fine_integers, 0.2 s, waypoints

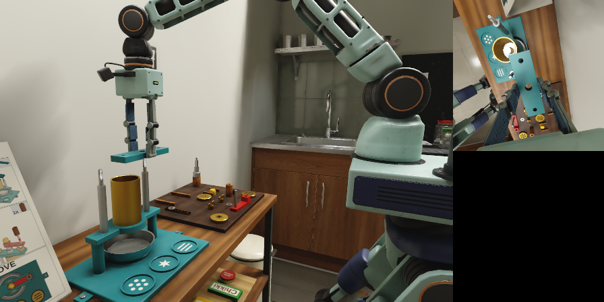R 559 236 233, 1 0 -100, 100 3 1, 43. Base. Camera 78 727 339, 45 -88 -17, -89 -46 1
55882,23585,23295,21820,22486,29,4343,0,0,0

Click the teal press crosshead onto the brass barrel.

54247,27974,25444,21836,22526,41,3377,2,17,0
